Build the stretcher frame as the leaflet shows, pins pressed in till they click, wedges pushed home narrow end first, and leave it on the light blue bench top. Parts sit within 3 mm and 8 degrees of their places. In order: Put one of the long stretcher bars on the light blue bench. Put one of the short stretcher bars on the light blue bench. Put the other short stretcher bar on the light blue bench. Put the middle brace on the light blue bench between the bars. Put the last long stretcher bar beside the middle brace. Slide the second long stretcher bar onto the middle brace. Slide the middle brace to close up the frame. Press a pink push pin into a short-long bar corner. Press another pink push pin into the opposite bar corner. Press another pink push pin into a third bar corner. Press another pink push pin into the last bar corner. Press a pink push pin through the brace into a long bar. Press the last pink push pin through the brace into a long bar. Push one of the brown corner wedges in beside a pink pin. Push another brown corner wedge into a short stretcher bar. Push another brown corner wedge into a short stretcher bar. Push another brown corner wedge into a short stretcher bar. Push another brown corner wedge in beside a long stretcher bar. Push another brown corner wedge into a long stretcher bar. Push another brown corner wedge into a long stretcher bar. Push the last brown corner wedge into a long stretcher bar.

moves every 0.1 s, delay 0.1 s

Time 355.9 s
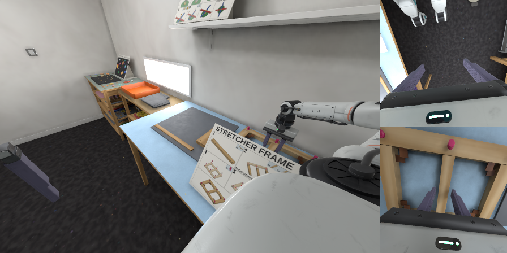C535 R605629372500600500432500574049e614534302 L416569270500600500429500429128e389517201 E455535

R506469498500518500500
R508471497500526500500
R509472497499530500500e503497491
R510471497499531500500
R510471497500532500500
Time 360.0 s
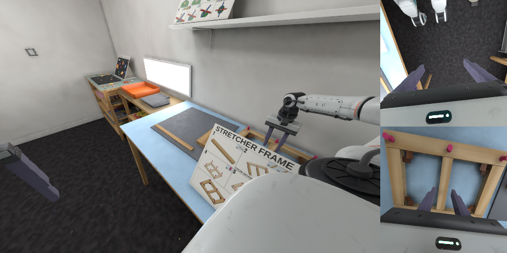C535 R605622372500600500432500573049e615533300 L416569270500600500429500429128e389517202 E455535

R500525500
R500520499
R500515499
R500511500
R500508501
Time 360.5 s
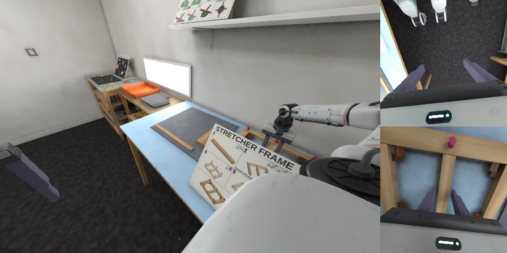C535 R605634372500600500432500573049e613535304 L416569270500600500429500429128e389517201 E455535

R500504500
hold
R500500500
R500500500500500500460
R500500500500500500460
R500500500500500500460
hold
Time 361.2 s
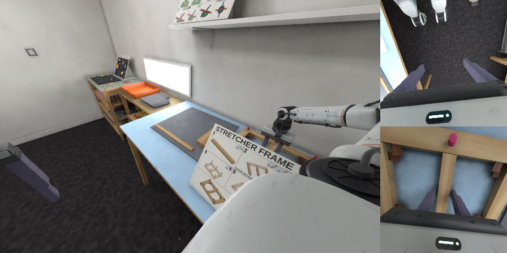C535 R605636372500600500432500573049e613536305 L416569270500600500429500429128e389517201 E455535

R500500500500500500460
hold
hold
hold
R500500500500500500515
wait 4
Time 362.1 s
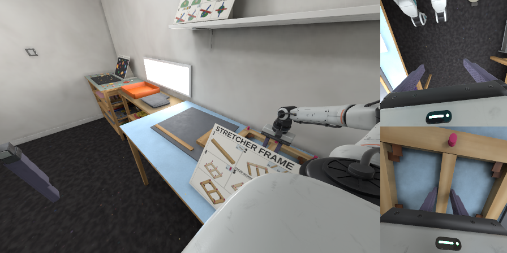C535 R605636372500600500432500573042e613536305 L416569270500600500429500429128e389517201 E455535

hold
R500499500
R500498500
R500492500
R500483500
R501475499500501500500
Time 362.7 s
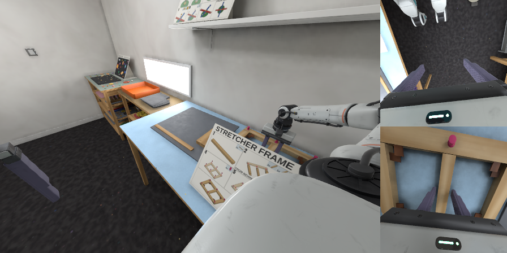C535 R605633372500600500432500573049e613535304 L416569270500600500429500429128e389517201 E455535

R501470499500504500500
R503469499500510500511e505498489
R506469498500518500500e504496491
R508470498500525501500e503494492
R509471497500530501500e503494491
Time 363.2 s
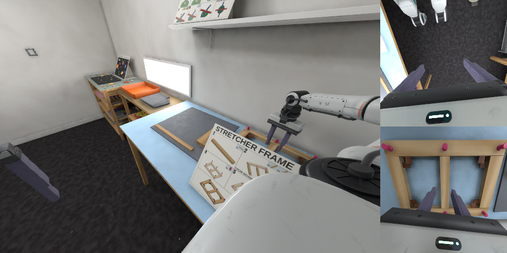C535 R607617371500600501448500586051e615532299 L416569270500600500429500429128e389517201 E455535

R510472497500532500500e502493493
R510472497500532500500e501492495
R510473496500531500500e502494493
R509474496500530500500
R508480498500525500500
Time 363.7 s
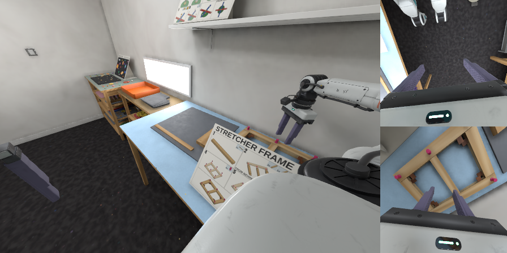C535 R612602370500600501505499600060e617529294 L416569270500600500429500429128e389517201 E455535

R506490499499518500500
R503497499499511500500
R501501500
hold
R500501500
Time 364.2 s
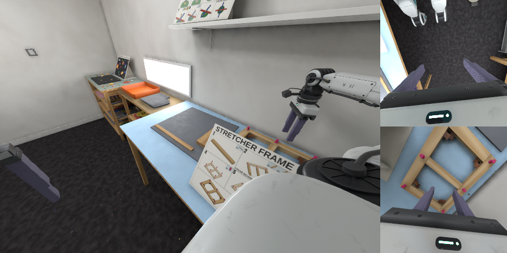C535 R615598369500600500529500596060e617527294 L416569270500600500429500429128e389517201 E455535

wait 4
R500501500500499500500
R499502500500497500489
R497506501500491500500
R494510502500483500500
R492514503500477500500
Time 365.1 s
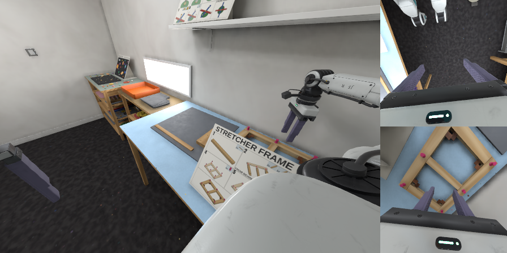C535 R614599369500600500525500597060e616527294 L416569270500600500429500429128e389517201 E455535

R492517503500473500500e500508503
R491518503500471500500
R490518503500470501500
R491518503500470500500
R491518503501471500500
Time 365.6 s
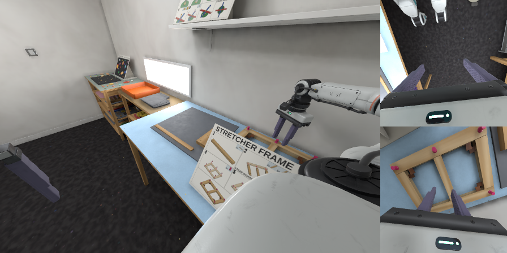C535 R609608371500600500472500596049e616530296 L416569270500600500429500429128e389517201 E455535

R491518503501474500500
R493517503500478500500
R496513502500485500500
R498509501500492500500e500506501
R499506500e500505501
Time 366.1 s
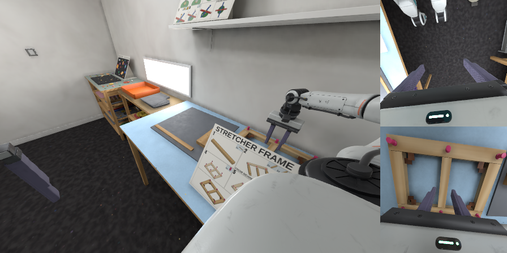C535 R606617372500600501433499575049e615532299 L416569270500600500429500429128e389517201 E455535

hold
hold
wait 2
R500502500
R500506500
R500515500
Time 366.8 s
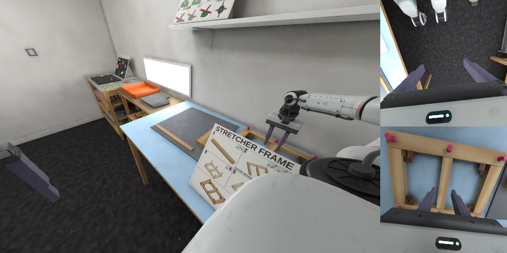C535 R605619372500600500431500573049e615533300 L416569270500600500429500429128e389517201 E455535

R500523500
R500526500
R500525500
R500520500
R500515500
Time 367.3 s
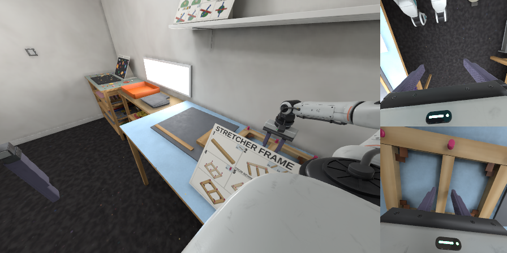C535 R605629372500600500431500573049e614534303 L416569270500600500429500429128e389517201 E455535

R500511500
R500508500
hold
R500501500
R500500500500501500460
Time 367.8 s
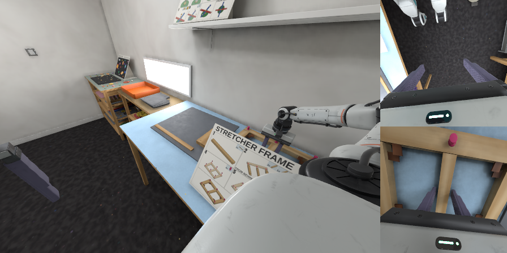C535 R605636372500600500431500573049e613535305 L416569270500600500429500429128e389517201 E455535

R500500500500501500460
R499500500500500500460
hold
R500500500500500500460
R500500500500500500490
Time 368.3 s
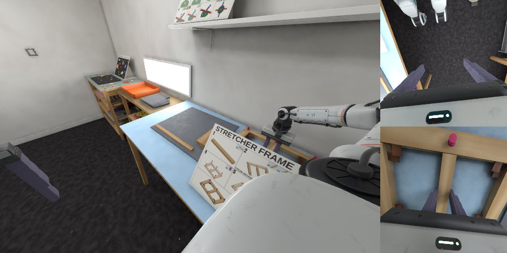C535 R605636372500600500432500573035e613535305 L416569270500600500429500429128e389517201 E455535

R500500500500500500490
R500500500500500500490
hold
hold
hold
hold
R500500500500500500515
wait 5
R500499500
R500497500
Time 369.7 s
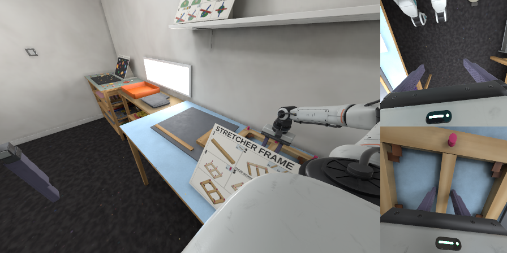C535 R605636372500600500432500573049e613535305 L416569270500600500429500429128e389517201 E455535

R500492500
R500483500
R501475499500501500500e505499491
R502470499500504500500
R503469499500510500511
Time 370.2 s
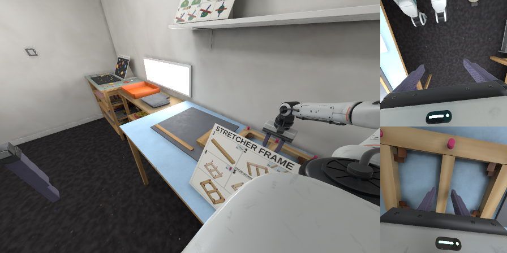C535 R605629372500600500432500574049e614534302 L416569270500600500429500429128e389517201 E455535

R506470498500518500500
R508470497500526500500
R509471497499530500500
R510472497499531500500e502496493
R510472497500532501500
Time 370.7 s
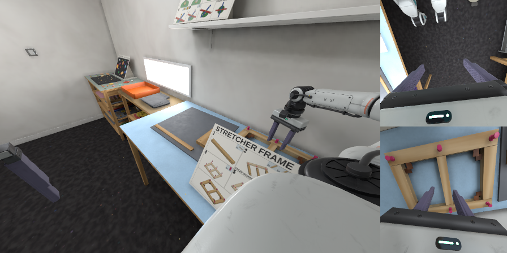C535 R609612371500600500464500593060e616531297 L416569270500600500429500429128e389517202 E455535

R510472497500531501500
R510474496500530500500
R507480497500526500500
R505489498500518500500
R504497499500510500500
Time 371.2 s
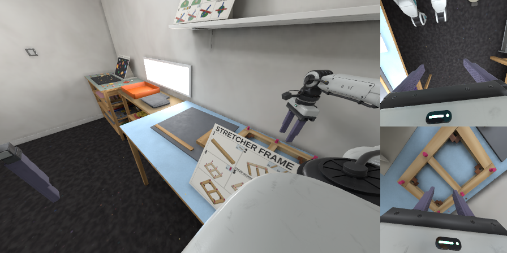C535 R613599369500600501516499599060e617527294 L416569270500600500429500429128e389517201 E455535

R502501500500504500500
R500502500
hold
hold
hold
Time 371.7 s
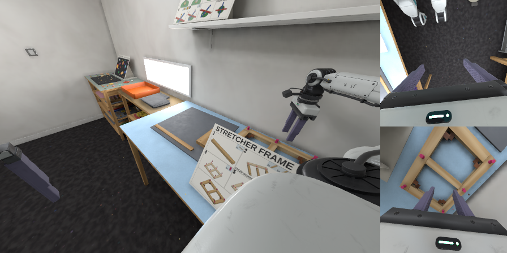C535 R615598369500600501529500596060e617527293 L416569270500600500429500429128e389517201 E455535

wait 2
R500501500500499500500
R499502501500497500489
R497506501500490500500
R495510502500483500500
R492514503500477500500e500508504
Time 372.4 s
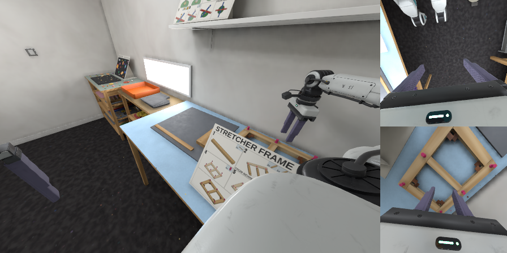C535 R614599369500600500519500598049e617527294 L416569270500600500429500429128e389517201 E455535

R491517503500473499500
R491518503500471499500
R491518503500471500500
R491518503500471500500
R491518504500471500500
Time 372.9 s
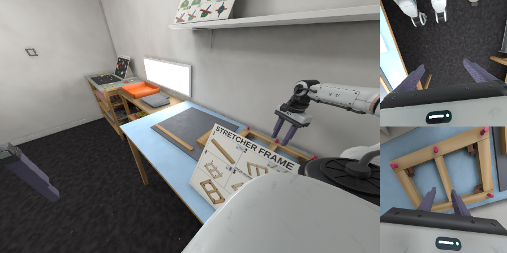C535 R609609371500600500467500594049e616530296 L416569270500600500429500429128e389517201 E455535

R492517503500474500500
R493517502500478500500e499508505
R496514502500485500500
R498510501500492500500
R499506500500497500500
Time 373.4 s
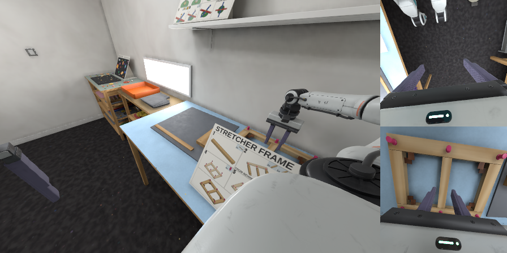C535 R605618372500600500433500574049e615533299 L416569270500600500429500429128e389517201 E455535

hold
hold
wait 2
R500502500
R500506500
R500515500
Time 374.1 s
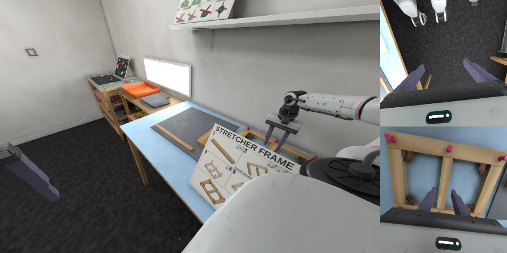C535 R605619372500600500432500573049e615533300 L416569270500600500429500429128e389517201 E455535

R500523500
R500526500
R500525500
R500520500
R500516500
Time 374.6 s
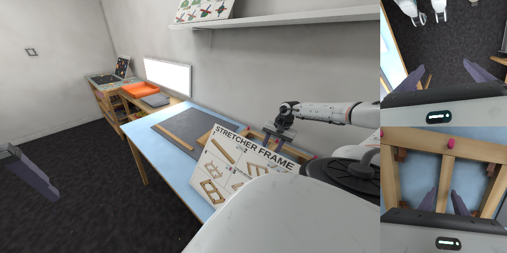C535 R605631372500600500432500573049e614535303 L416569270500600500429500429128e389517201 E455535

R500511500
R500507500
R500504500
hold
hold
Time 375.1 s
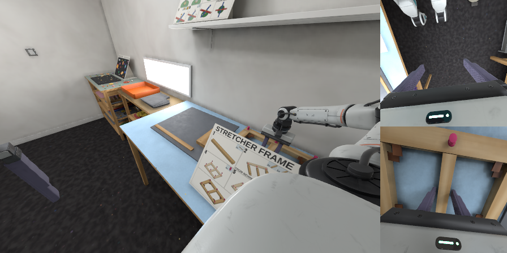C535 R605636372500600500432500573049e613535305 L416569270500600500429500429128e389517201 E455535

R500500500500500500460
R500500500500500500460
R500500500500500500460
hold
R499500500500500500461
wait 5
R500500500500500500515
hold
hold
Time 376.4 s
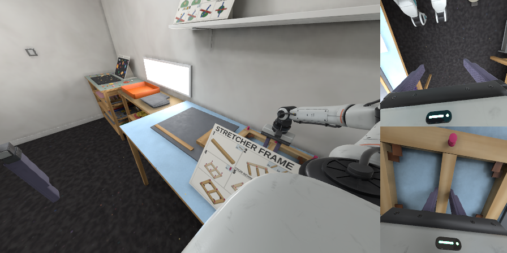C535 R605636372500600500432500573034e612535305 L416569270500600500429500429128e389517201 E455535

hold
R500500500
hold
R500499500
R500497500
R501492500
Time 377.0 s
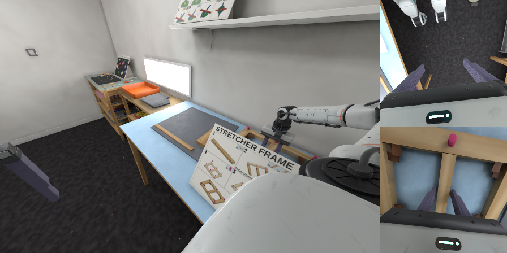C535 R605636372500600500432500573049e612535305 L416569270500600500429500429128e389517201 E455535

R501483500
R501475499500501500500e505499491
R501470499500504500500
R503469499500510500511
R506469498500518500500
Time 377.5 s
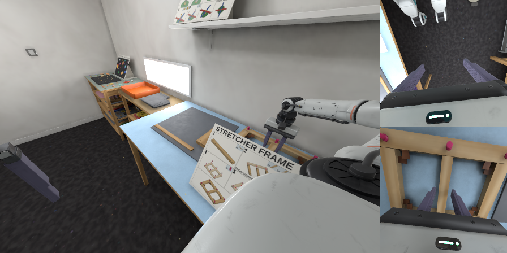C535 R605624372500600500435500576049e614534301 L416569270500600500429500429128e389517202 E455535

R508470497500526500500
R509471497500530500500
R510472497500531500500
R510472497500532501500e502495493
R510473496500531501500e502497494
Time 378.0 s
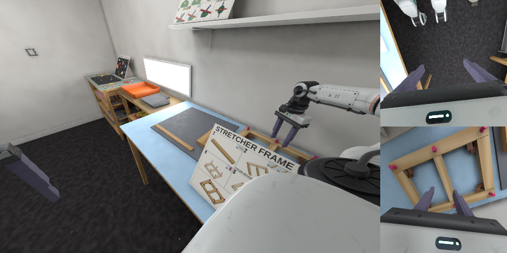C535 R610607370500600501481500598060e616530296 L416569270500600500429500429128e389517201 E455535

R509474497500530500500e501495495
R508480498500526500500e500494498
R506489498500518500500e500496499
R504497498499510500500e500500499
R501501500500504500500
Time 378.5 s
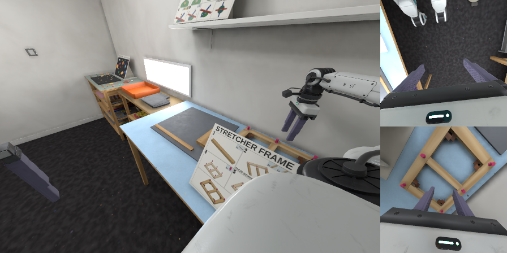C535 R614597369500600500525500597060e617527294 L416569270500600500429500429128e389517202 E455535

R500502501500501500500
R500501500
hold
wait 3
R499501498500501500500
R497503495500502500497
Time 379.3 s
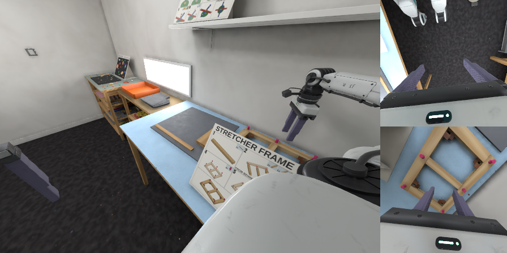C535 R615597369500600500529500596060e617527294 L416569270500600500429500429128e389517201 E455535

R491507487500506500500
R485512478500511500500
R479518468500515500500
R474522462500517501500
R473523459500519501500e505496471
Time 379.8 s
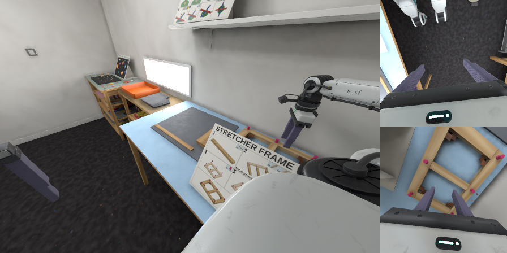C535 R608603359501600500544499590057e619525286 L416569270500600500429500429128e389517201 E455535

R473523459500519501500e504498472
R475523464500517501500
R479521470499514501500
R487516481499509501500
R494511491500505501500
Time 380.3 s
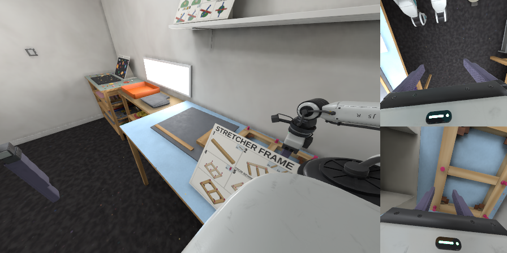C535 R595615339500600501570499571057e620523273 L416569270500600500429500429128e389517202 E455535

R498506496
hold
hold
R500500501
hold
hold
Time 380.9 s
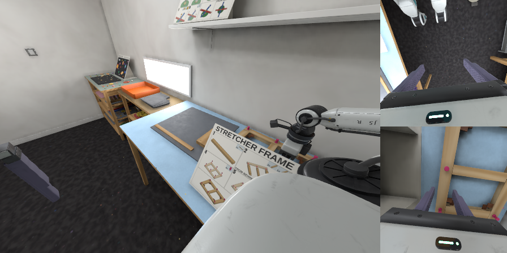C535 R593619337500600501573500568057e620522272 L416569270500600500429500429128e389517201 E455535

hold
R500502500
R500506500
R500515500
R500523500499500499500
R500526501e501509512
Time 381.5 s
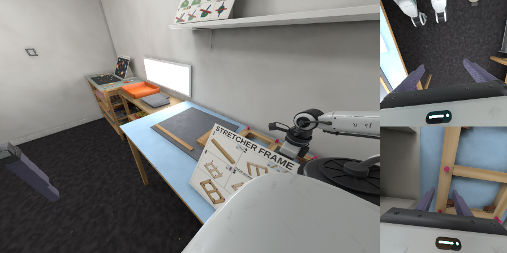C535 R593623337500600500573500568057e620523274 L416569270500600500429500429128e389517202 E455535

R500525501
R500520500
R500515500
R500511500
R500508500
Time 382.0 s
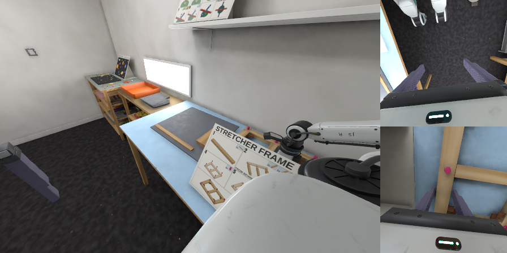C535 R593634337500600500573500568057e620527280 L416569270500600500429500429128e389517201 E455535

hold
hold
R500500500500500500460
R500500500500500500460
R500500500500500500460
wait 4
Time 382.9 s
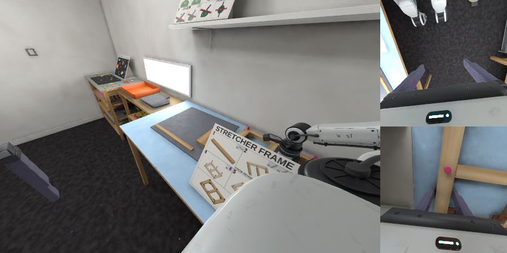C535 R593636337500600500573500568057e620527281 L416569270500600500429500429128e389517201 E455535

R500500500500500500460
R500500500500500500490
R500500500500500500490
R500500500500500500490
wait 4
R500500501
R501500501
R501500502
R501500502
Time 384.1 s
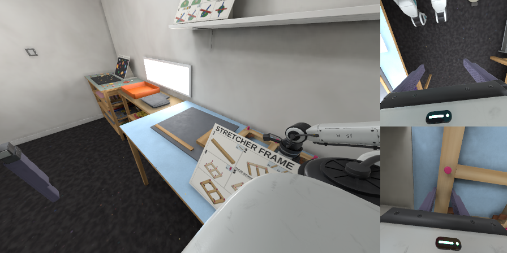C535 R593636337500600500573500568045e620527281 L416569270500600500429500429128e389517201 E455535

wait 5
R501500501500500500514
hold
hold
hold
hold
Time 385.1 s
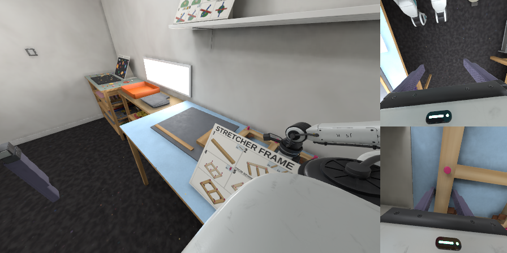C535 R594636338500600500573500568059e620527281 L416569270500600500429500429128e389517201 E455535

hold
R499499500
R499498500
R500492500
R501483500
R501475501500502500500e501495488
R502469503500504500500e501496487
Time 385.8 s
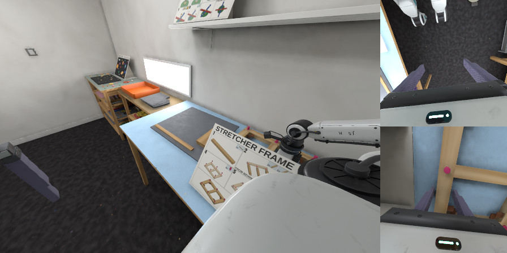C535 R594632338500600500573500568059e620526279 L416569270500600500429500429128e389517201 E455535

R505466511500510500500e500494493
R509464520500518500500e499496502
R513464527500525500500
R514464531500529500500
R515464533500530500500
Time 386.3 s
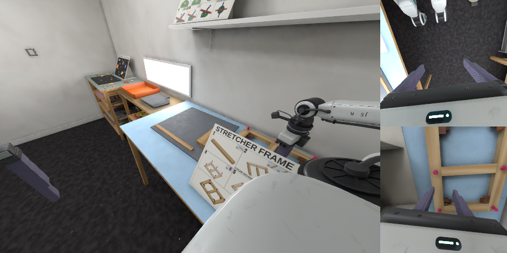C535 R597615344500600500586500552059e620524278 L416569270500600500429500429128e389517202 E455535

R515465533500530500500
R513473527500525500500
R509485519501518500500e497502513
R505494511501510500500
R503499505500504499500
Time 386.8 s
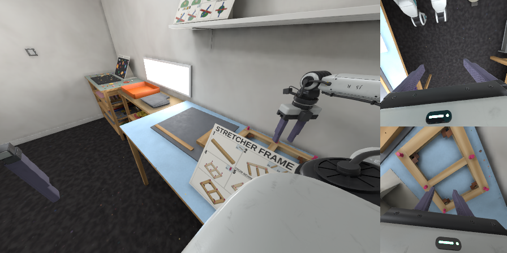C535 R604598361499600500600501500059e618522287 L416569270500600500429500429128e389517201 E455535

hold
hold
R500501500
hold
hold
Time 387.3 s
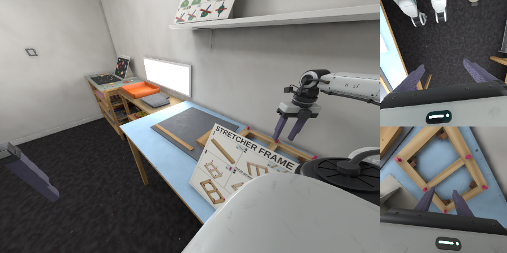C535 R605597362500600500600500496059e617522289 L416569270500600500429500429128e389517201 E455535

hold
hold
hold
hold
hold
